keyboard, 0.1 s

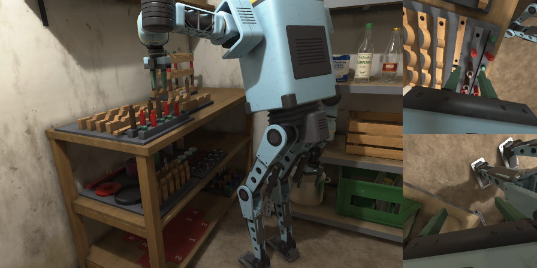R 574 775 1311, -15 99 -3, -95 -15 -28, 110. L -190 151 1142, -1 100 0, 89 0 -46, 41. Base. Camera 1172, -1 32 95, 100 4 0

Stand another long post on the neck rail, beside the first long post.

L> a1 f2 s8
